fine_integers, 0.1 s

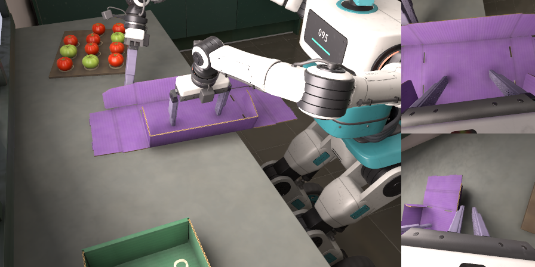R 659 -190 43, 25 41 -88, 3 -91 -42, 24. L 489 -20 18, 5 -35 -94, -99 -12 0, 127. Base. Camera 689 837 673, -19 -75 -63, -97 24 0
65892,-18962,4325,-26887,393,-3502,2400,48901,-1991,1810,21550,-19053,3963,12745,0,0,0

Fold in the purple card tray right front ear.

69446,-19032,3289,-28015,370,-4266,2400,48559,-2000,228,21501,-19260,3831,12800,-8,-3,-3
